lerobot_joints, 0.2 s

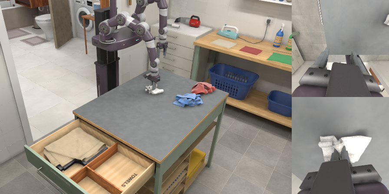R joints -16 58 39 65 0 18 -70, 449 -76 863, 0 0 -100, 100 -7 0, 11. L joints 5 16 42 117 -1 5 -15, 316 213 1023, 1 0 -100, -18 -98 0, 69. Torso joints 880. Base. Camera 1505 -1593 1911, -51 68 -52, 79 62 4
{"right_j1.pos": -16.2, "right_j2.pos": 58.2, "right_j3.pos": 38.6, "right_j4.pos": 65.3, "right_j5.pos": -0.2, "right_j6.pos": 18.1, "right_j7.pos": -69.5, "right_grip.pos": 12, "left_j1.pos": 5.2, "left_j2.pos": 15.5, "left_j3.pos": 41.9, "left_j4.pos": 117.4, "left_j5.pos": -0.7, "left_j6.pos": 4.8, "left_j7.pos": -15.1, "left_grip.pos": 73, "t1.pos": 880.4, "forward.pos": 0.0, "left.pos": 0.0, "turn_left.pos": 0.0}

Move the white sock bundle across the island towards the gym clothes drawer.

{"right_j1.pos": -16.2, "right_j2.pos": 55.9, "right_j3.pos": 39.0, "right_j4.pos": 67.0, "right_j5.pos": -0.1, "right_j6.pos": 18.3, "right_j7.pos": -69.8, "right_grip.pos": 6, "left_j1.pos": 5.3, "left_j2.pos": 15.4, "left_j3.pos": 41.9, "left_j4.pos": 117.6, "left_j5.pos": -0.6, "left_j6.pos": 4.7, "left_j7.pos": -15.2, "left_grip.pos": 73, "t1.pos": 880.4, "forward.pos": -0.1, "left.pos": -0.1, "turn_left.pos": 0.0}
